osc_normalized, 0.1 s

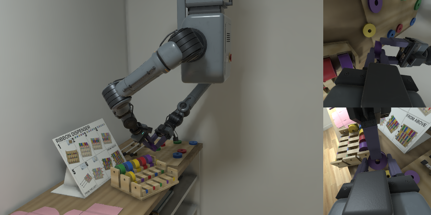R 320 -179 134, 41 75 -52, 87 -49 0, 56. L 333 -156 140, -31 -56 -77, -38 -66 64, 18. Base. Camera -230 1409 677, 29 -94 -20, -96 -29 -3

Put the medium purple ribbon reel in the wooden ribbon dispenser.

[0.000, 0.000, 0.000, 0.000, 0.000, 0.000, -0.62, 0.000, 0.000, 0.000, 0.000, 0.000, 0.000, 1.00, 0.000, 0.000, 0.000]
